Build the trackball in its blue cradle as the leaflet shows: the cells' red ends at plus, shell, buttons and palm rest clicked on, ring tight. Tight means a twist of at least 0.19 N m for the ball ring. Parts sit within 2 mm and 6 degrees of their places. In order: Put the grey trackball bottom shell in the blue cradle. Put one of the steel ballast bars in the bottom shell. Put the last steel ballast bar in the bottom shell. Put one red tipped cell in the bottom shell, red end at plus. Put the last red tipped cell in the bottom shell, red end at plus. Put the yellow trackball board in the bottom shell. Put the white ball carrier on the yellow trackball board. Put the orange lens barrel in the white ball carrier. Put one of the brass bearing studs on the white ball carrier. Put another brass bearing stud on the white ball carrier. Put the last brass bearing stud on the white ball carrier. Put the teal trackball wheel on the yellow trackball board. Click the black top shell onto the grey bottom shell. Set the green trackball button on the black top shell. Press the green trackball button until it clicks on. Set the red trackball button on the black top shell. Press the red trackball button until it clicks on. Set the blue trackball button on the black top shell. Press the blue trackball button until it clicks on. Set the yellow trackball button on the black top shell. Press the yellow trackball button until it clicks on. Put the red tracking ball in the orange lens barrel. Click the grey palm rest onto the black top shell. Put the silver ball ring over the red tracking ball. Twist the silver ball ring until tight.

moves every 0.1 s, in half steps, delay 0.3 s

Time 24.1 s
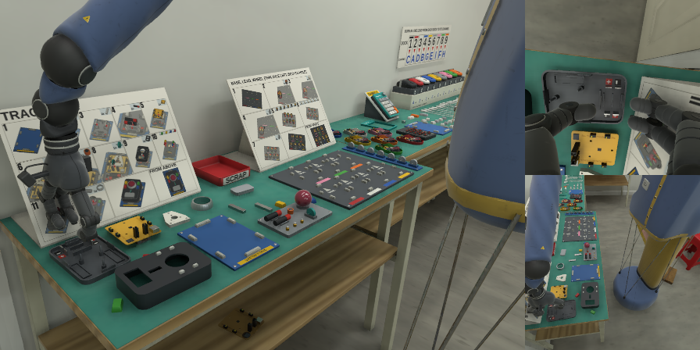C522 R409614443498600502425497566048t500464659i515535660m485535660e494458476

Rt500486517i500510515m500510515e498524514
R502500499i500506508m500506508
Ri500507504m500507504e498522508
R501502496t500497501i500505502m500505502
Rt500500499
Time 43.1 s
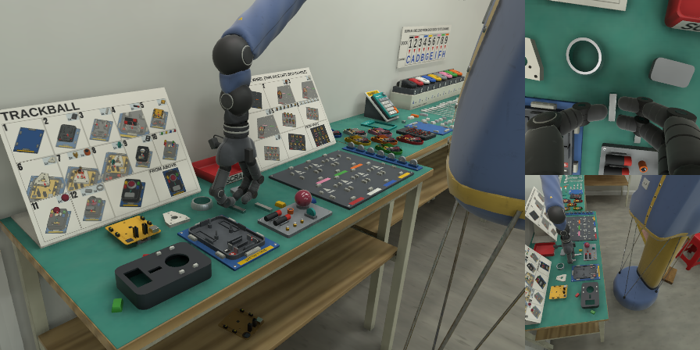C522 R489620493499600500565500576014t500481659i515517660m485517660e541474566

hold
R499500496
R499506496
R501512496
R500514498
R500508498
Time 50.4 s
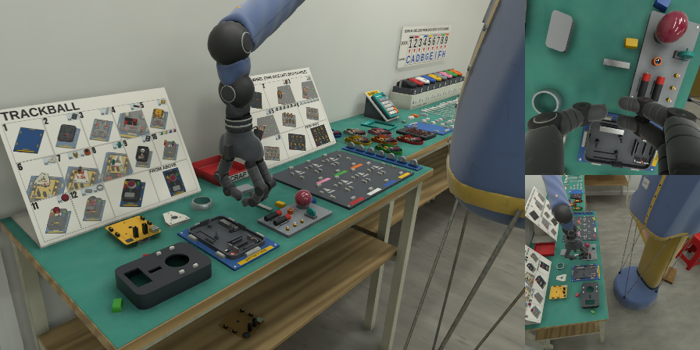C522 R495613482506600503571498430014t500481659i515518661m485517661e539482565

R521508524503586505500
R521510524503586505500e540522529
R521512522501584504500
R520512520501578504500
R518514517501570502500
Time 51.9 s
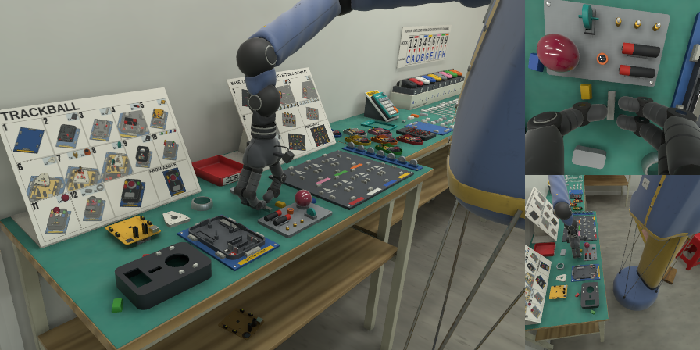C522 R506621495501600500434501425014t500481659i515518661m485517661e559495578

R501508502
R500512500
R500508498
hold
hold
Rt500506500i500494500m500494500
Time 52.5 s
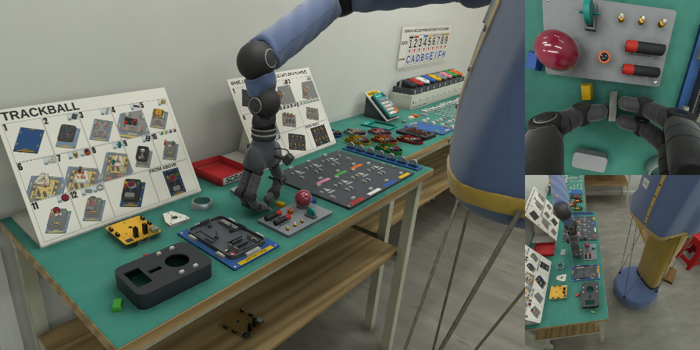C522 R506623495501600500434501425014t500481659i515518661m485517661e559497579

hold
Ri500494499m500494499
Rt500499499i500499499m500499499
Rt500501498i500498498m500498498
Rt500503498
Rt500503498i500498499m500498499
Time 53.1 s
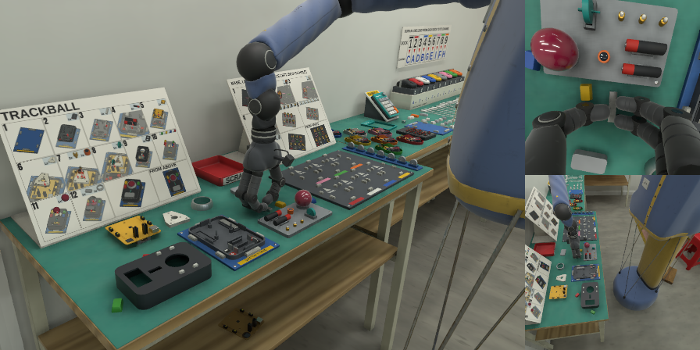C522 R506623495501600500434501425005t500485659i515513661m485513661e559497579

Rt500504498i500497499
Rm500497499
Rt500505498i500496499
Ri500496498
R500494498
R500484498
R494472490
R485462478500500502500
R470456457498500501500
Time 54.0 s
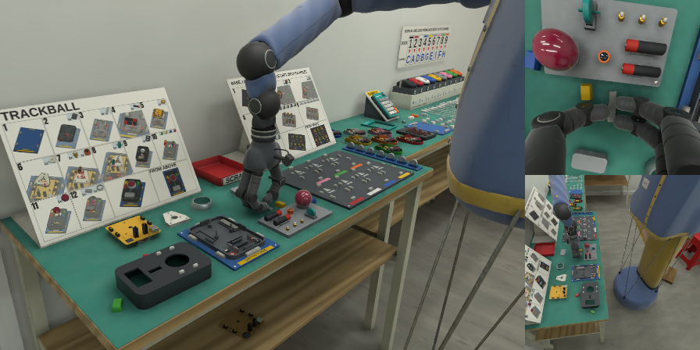C522 R506623496501600500434501425005t500485659i515513660m485513660e559496579

R451454434495502503500e454482472
R437458416493504502500e438482459
R431464408491504502500
R429476407491504502500
R429488405491504504500e438514445
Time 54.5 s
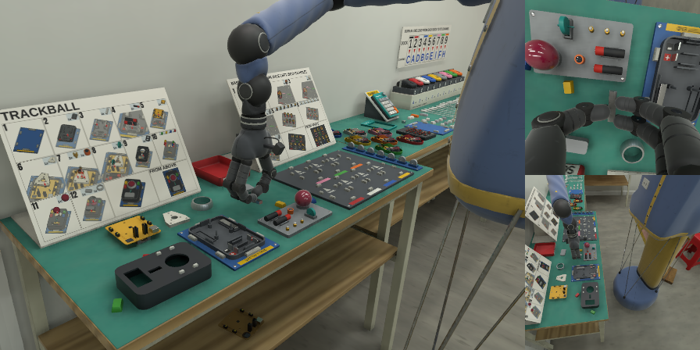C522 R495611482499600496433496426005t500485659i515512660m485513660e548491572

R434506413493504504500e445520449
R443526425493504504500e456536454
R462540447e472542466
R482540475e488536482
R496526493e500520498
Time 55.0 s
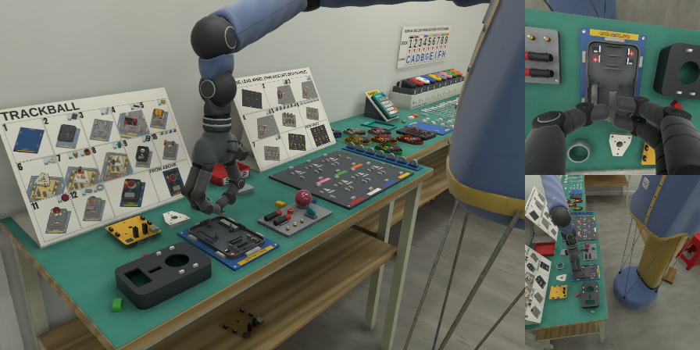C522 R478610460497599490431490428005t500485659i515513660m485513660e533493559

R503512497
R500500498
hold
hold
R500502498
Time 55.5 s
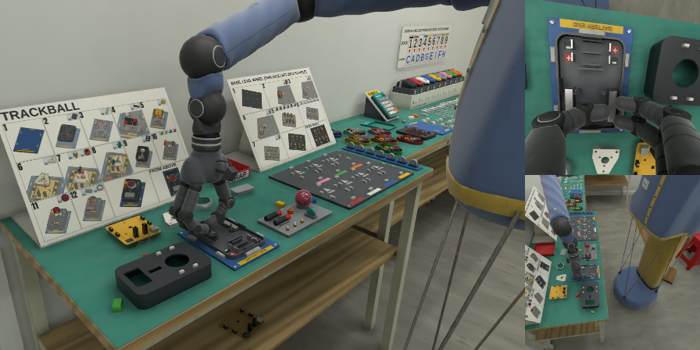C522 R474618455496599488430489429005t500485659i515512660m485513660e529500553

R499506498
R501510496500500498500
R500510498
R500506500
R501502502t500505496m500497499
R501500502
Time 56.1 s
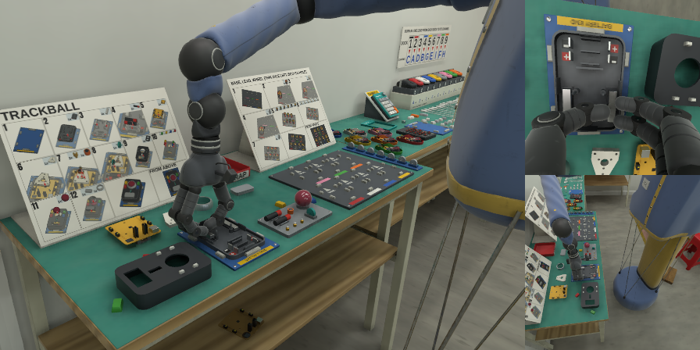C522 R474619454496599488430489429005t500485659i515512660m485513660e528501553

hold
hold
hold
Rt500503499i500498499m500498500
Rt500500501i500499500m500499500
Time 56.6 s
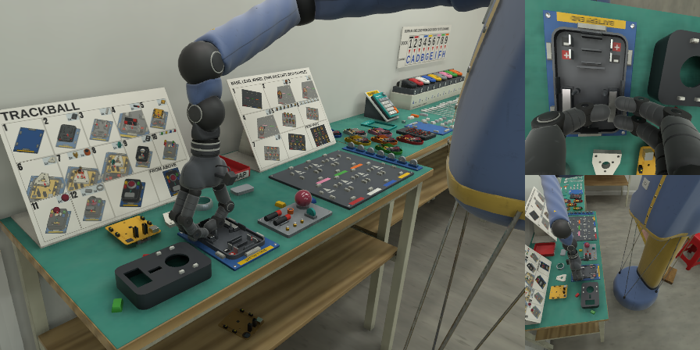C522 R473621455497599488430489429005t500485659i515513660m485513660e529501553

Rt500498500i500502500m500502500
Rt500497500i500503500m500503500
Rt500496500i500505500m500505500
Rt500497500
hold
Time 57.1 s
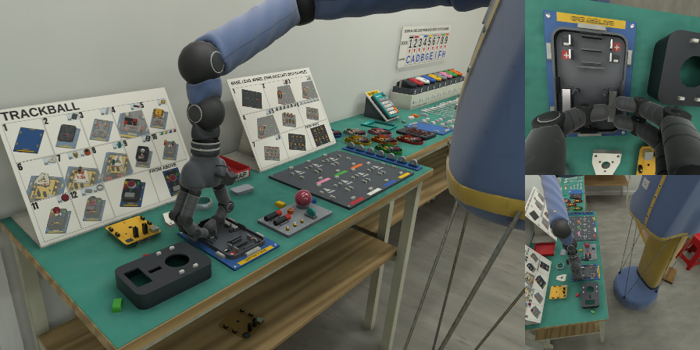C522 R473621455497599488430489429005t500485659i515513660m485513661e529501553

hold
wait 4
R501490496
R501478496
R509470504t500493500i500507500m500508500
R525466515502500499500t500484500i500516500m500516500
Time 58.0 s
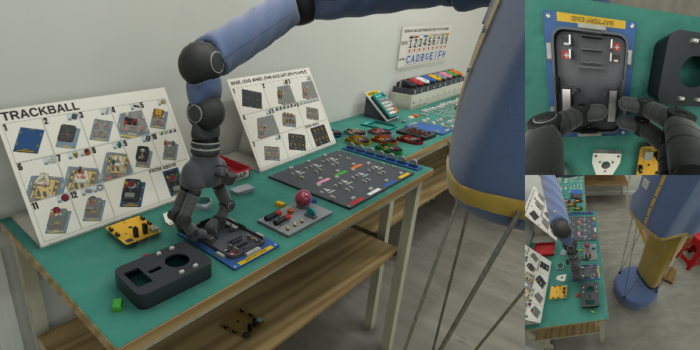C522 R473620455497599488430489429014t500481659i515518660m485518661e529501553

R552468532504500499500t500485500i500515500m500515500
R578474549507500498500t500490500i500510500e544476546
R596484560509502496500e549474550
R600492563509502496500
R596504560510502494500e547476541
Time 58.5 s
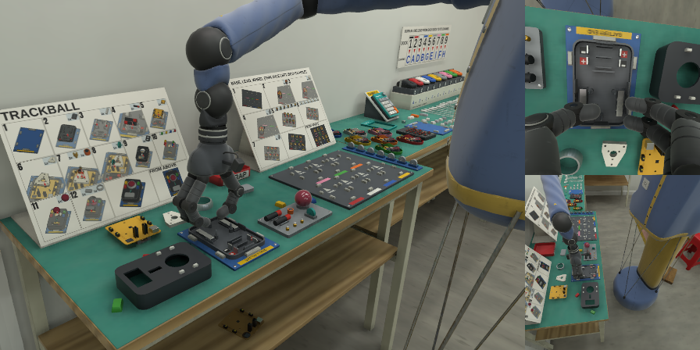C522 R482613461497599491430491429043t500466659i515532660m485532661e535495561

R587512555510502494500e534460529
R566518542507500496500e529478524
R544522524505500497500e521504516
R522516512
hold
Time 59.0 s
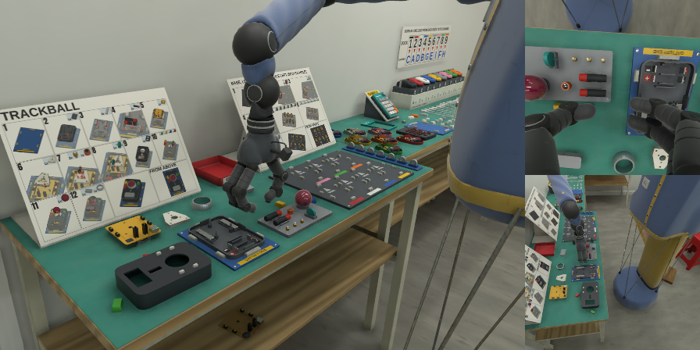C522 R505613476499600498429498430048t500464659i515534660m485534661e545489570

R500500498
hold
hold
R500500498
R500504498
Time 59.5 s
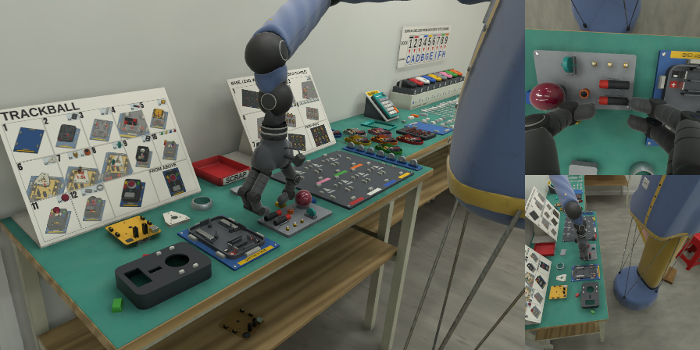C522 R511617480500600500429500430048t500464659i515534660m485534661e548490572

R500510498
R502514499
R502510499
hold
hold
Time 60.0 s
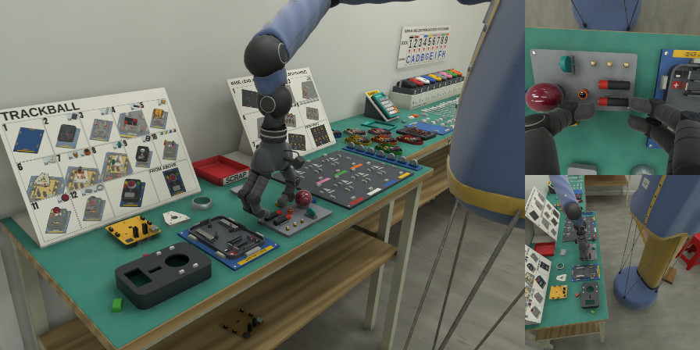C522 R511619480500600500429500430048t500464659i515534660m485534661e548491572

Rt500504500i500496500m500497500
Rt500505500m500496500
Ri500495500
Rt500505500i500496500m500495500
Rt500503499i500498499m500498499
Rt500505498i500496498m500497498
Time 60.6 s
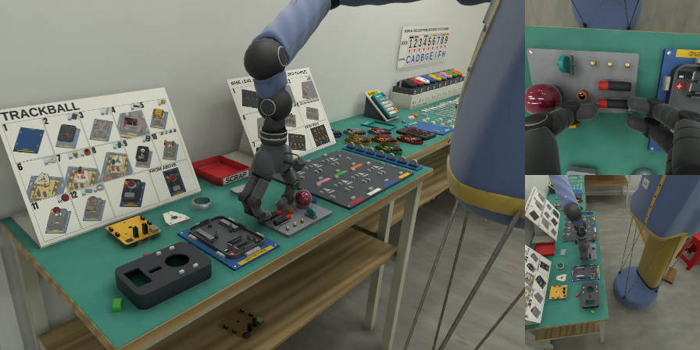C522 R511620480500600500429500430040t500468659i515531661m485531661e548492572

Rt500507497i500494497m500497498
Rt500506497
Rt500506497i500492497m500498499
hold
Rt500506498m500499500
hold
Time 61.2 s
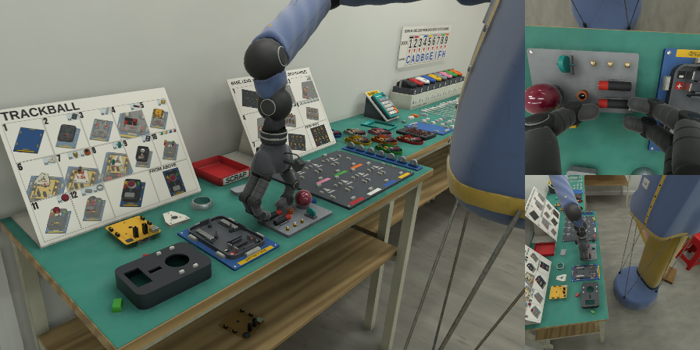C522 R511620480500600500429500430037t500469659i515532661m485526659e548492572

hold
R501486496
R499474496500498500500
R498470491500484500500
R496474483500466498500t500505498
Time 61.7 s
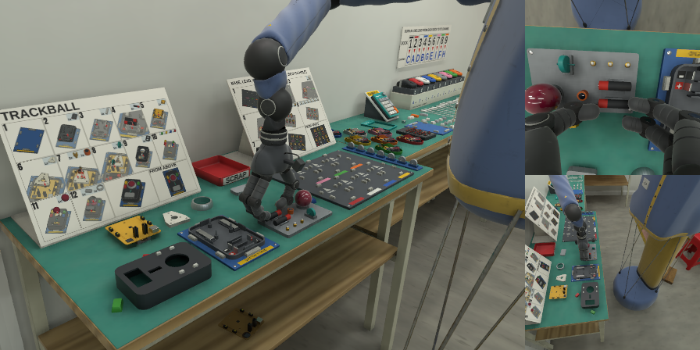C522 R511620480500600500429500430036t500470659i515532661m485525658e548492572

R492478473500444498500e471478482
R488482466500426500500e469474477
R487484464500416500500i500492497
R487486464500414500500
R489490462500414500500
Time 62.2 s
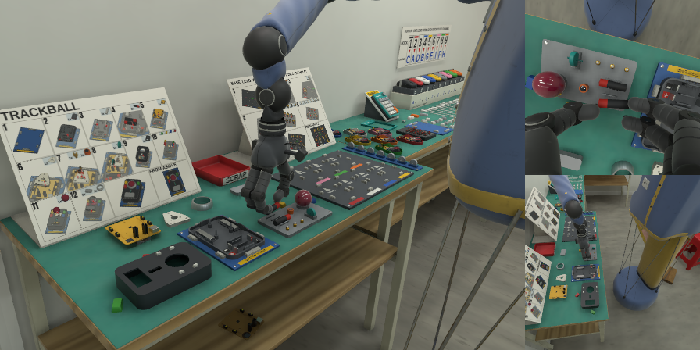C522 R510614477501600500449501414036t500470659i515532661m485525658e545487569

R489492462500414500500e468482471
R490492460500414500500m500501500e465480466
R488494460500414500500e469484469
R487496462498412500500e473488470
R489496462498412500500
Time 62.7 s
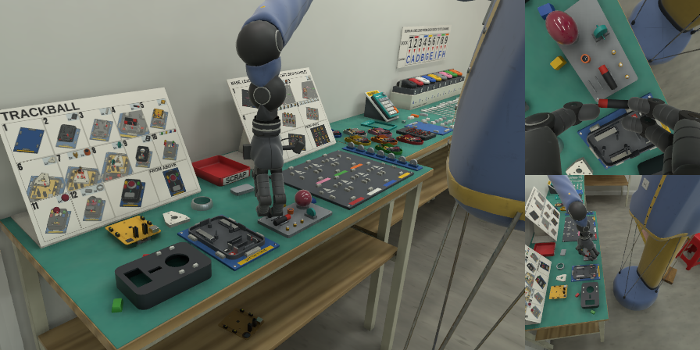C522 R506611467500600501528501404036t500470659i515532661m485525658e534482560

R489496462500414500500
R489498462500414502500
R487498462500414502500m500499500e474486466
R487500462500414500500t500506498i500491497e471482461
R490502460500412500500e471488460
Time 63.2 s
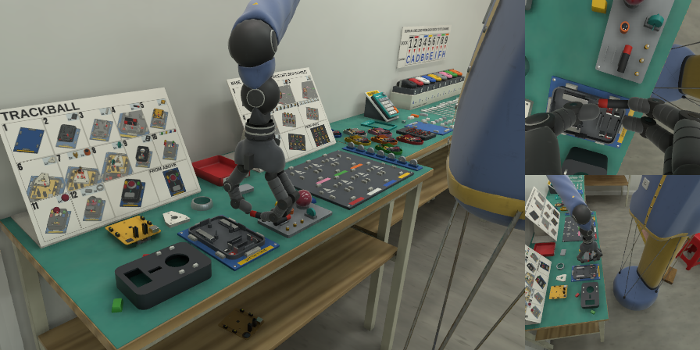C522 R502611456500600501593500464037t500470659i515532661m485526658e524477549

R491506463500414500500e475490467
R490508466500424502500
R491510471500436502500
R495512478500454500500
R498514485500472500500t500505498i500492498
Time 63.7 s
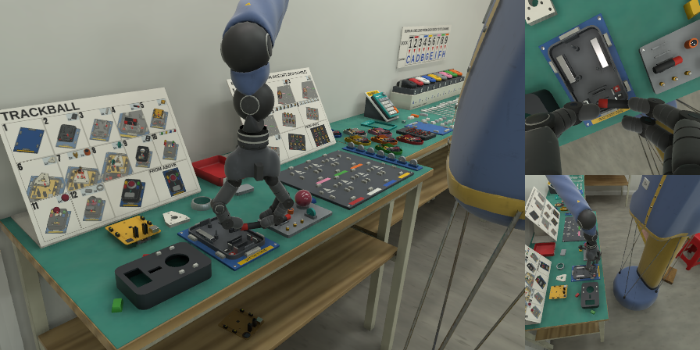C522 R499612447500600501593500538036t500470659i515532661m485525658e517473539

R500508494498486500500
Ri500492497
R500498498
Rt500504498m500501501
hold
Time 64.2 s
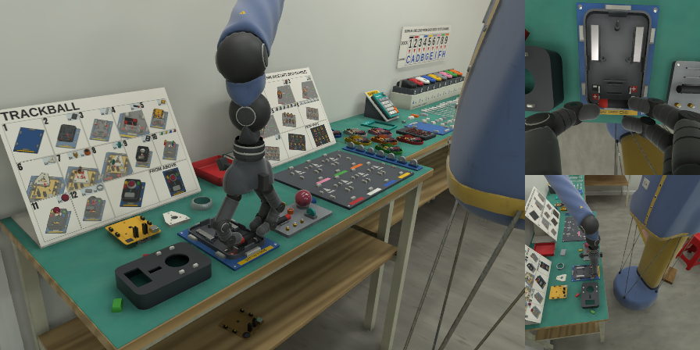C522 R498615443499600500571500570036t500470659i515532661m485525658e513475534

R500500498
R500504500500502500500
R500506500
R500506500
R500504498
R502504499
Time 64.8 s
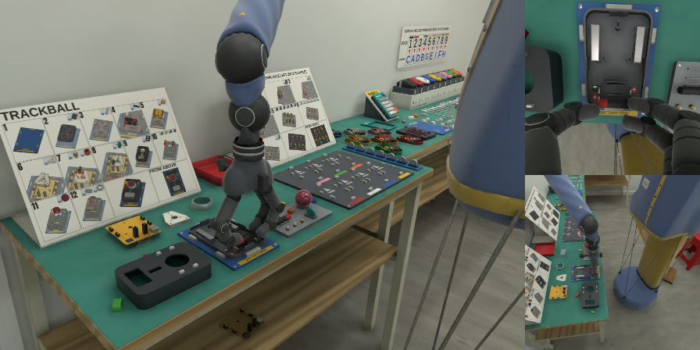C522 R498616443499600500572501570037t500470659i515532661m485526659e513476535

R502506499
R500510498
R500508498
hold
hold
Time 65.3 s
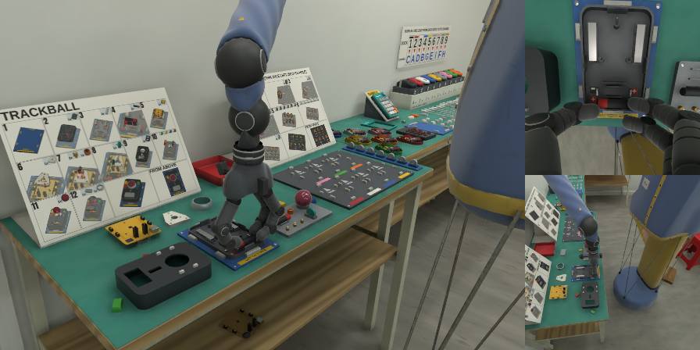C522 R498618443500600500572501569037t500470659i515532661m485526659e513478535

Rt500503499i500495499
R500498498t500501500i500498500
Rt500499500i500501500m500501500
Rt500498500i500503500m500503500
Rt500496500i500504501m500504500
Rt500495500i500505503m500505500
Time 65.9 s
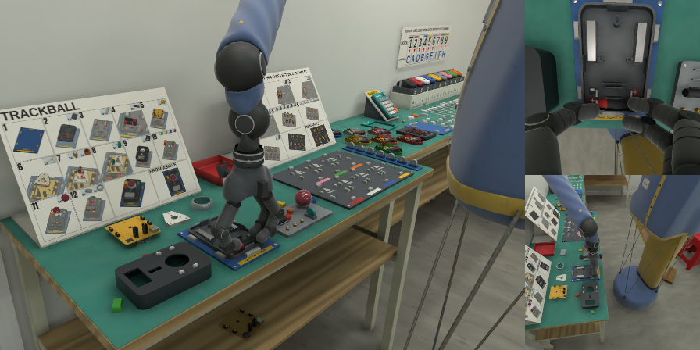C522 R498619443499600500572501569037t500469659i515532661m485526659e513478535

Ri500505504
Ri500506504
Ri500506504
Ri500507504
Ri500507504
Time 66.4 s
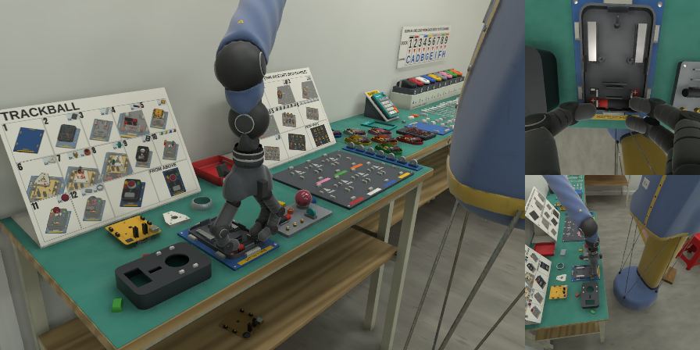C522 R498619443499600500572501570046t500464659i515534662m485531659e513478535

R502500499i500508504
R502498499500500500500
R502490499m500501500
R502476500i500496495m500502500
R508468510t500500499i500493494m500502500e513472516
R518468525
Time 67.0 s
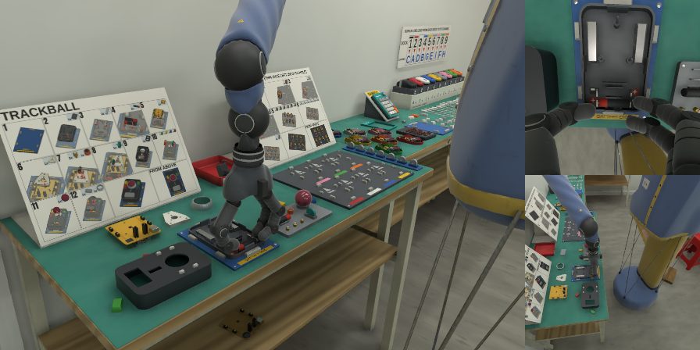C522 R498618443500600500572500570051t500464659i515542667m485532659e513477534

R532474552500498500500m500501501
R545482575500496500500i500499499
R552494586500496500500e566486581
R552504586500496500500
R543512573
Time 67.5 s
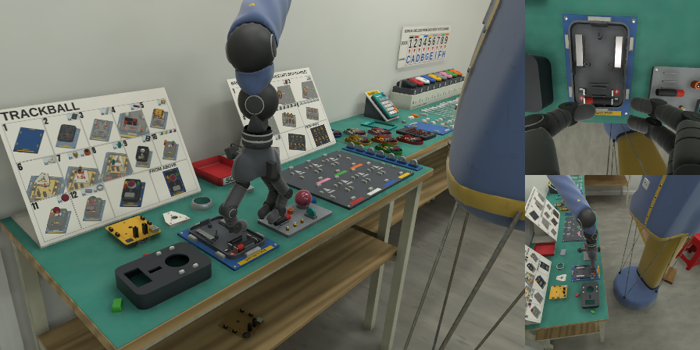C522 R504611455499600500571501571048t500463658i515535660m485534660e522470546

R536520559502498499500
R523522539502498499500
R512520519
R505510505
R502502499
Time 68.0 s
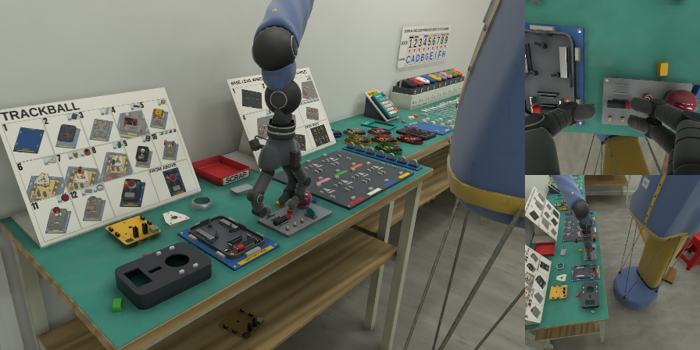C522 R515615473499600500569501573048t500463658i515535660m485534660e537472562

hold
hold
R502502499
R500506498
R500510498
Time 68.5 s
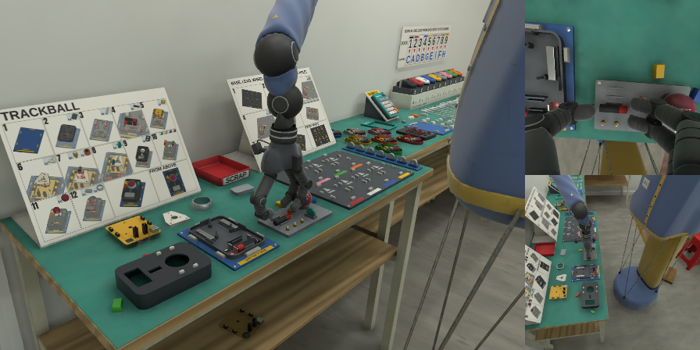C522 R515617474499600500569500573048t500463658i515535660m485534660e537473563

R500514498
hold
hold
Rt500504500i500496500m500496500
Rt500505500i500495500
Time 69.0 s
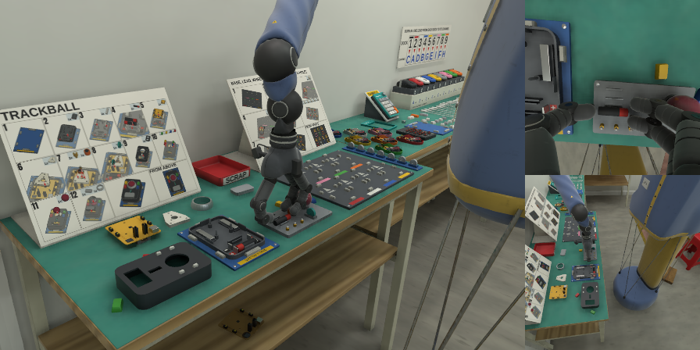C522 R515620475499600500569500573048t500463658i515535660m485534660e537476562

Ri500495500m500495500
Rt500505500i500495500m500496500
Rt500503499i500499499m500498499
Rt500505498i500499499m500496498
Rt500506497i500498498m500494497
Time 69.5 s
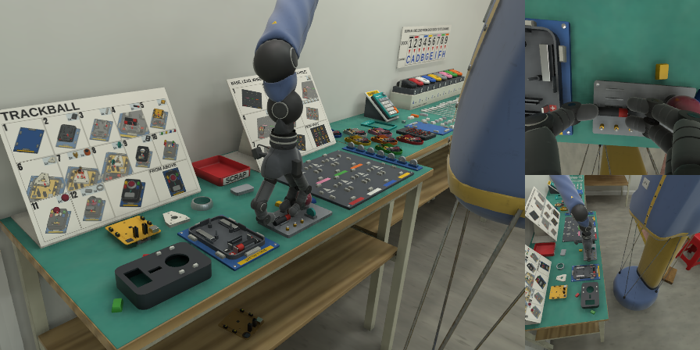C522 R515620475499600500569500573040t500468658i515530660m485531661e537476563

Rt500506498
Rt500506498i500497499m500492497
Ri500498500
hold
Rt500506498
hold
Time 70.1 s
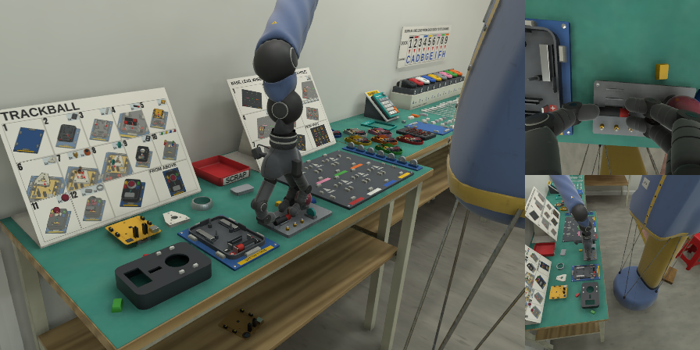C522 R515620475499600500569500573037t500469658i515526658m485532661e537476562

hold
R500488498
R499476496e505478503
R491466487
R480464474
R461468453
R443474434
